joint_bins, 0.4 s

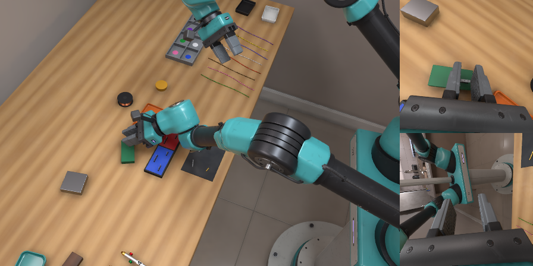R joints -5 45 64 25 112 122, 611 -177 291, -66 54 -51, 60 -2 -80, 40. L joints -14 69 81 -122 47 -47, 865 15 52, 81 27 -52, 33 -94 1, 20. Camera 565 677 1079, 7 -58 -81, -97 -21 6

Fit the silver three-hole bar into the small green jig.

128 128 128 128 128 128 108 128 129 128 127 128 129 43
